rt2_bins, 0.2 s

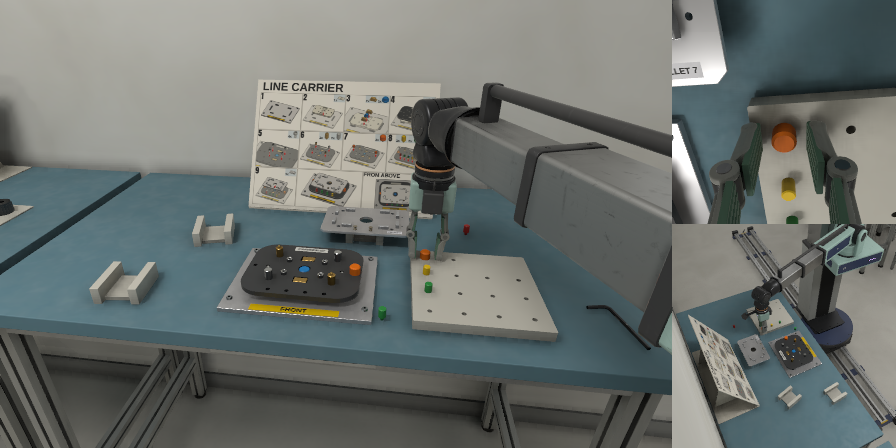R 317 -696 887, 0 0 -100, -100 3 0, 33. Base. Camera 385 -22 1279, 12 -88 -46, -99 -14 0

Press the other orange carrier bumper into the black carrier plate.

0 128 128 128 128 128 128 232 128 128 128
